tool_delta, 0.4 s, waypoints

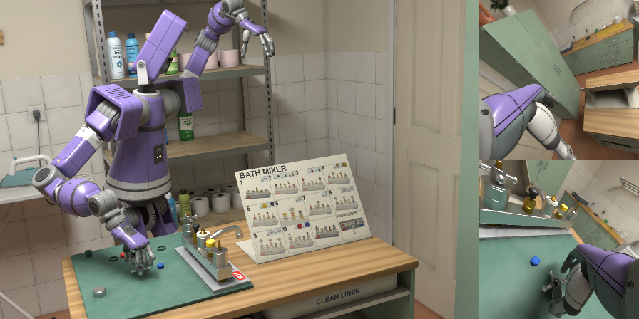R -344 665 1420, -1 100 0, 86 0 -51, 19, tips 17 23 106, 17 71 108, 6 44 74, -10 40 66. L 58 88 2041, 0 100 0, -84 0 54, 96, tips 15 12 123, 21 -106 124, 4 -106 125, -13 -107 122. Base. Camera 704, -2 24 97, 100 7 0

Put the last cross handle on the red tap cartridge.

R499499520500501500494t500505500i500495500m500500500r500501499 L500500500 B500500500
